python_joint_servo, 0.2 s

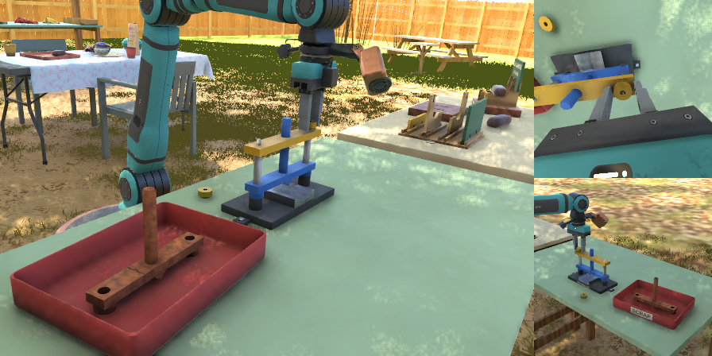R joints -2 10 84 0 86 -16, 758 32 154, 0 -1 -100, -31 95 -1, 38. Base. Camera 1402 -653 372, -70 63 -35, 65 76 6
arm.servo_j([-0.039, 0.171, 1.462, -0.004, 1.507, -0.272])
arm.gripper.move(0.038)
base.move(0.000, 0.000, 0.000)

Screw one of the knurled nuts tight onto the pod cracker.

arm.servo_j([-0.037, 0.171, 1.462, 0.004, 1.508, -0.859])
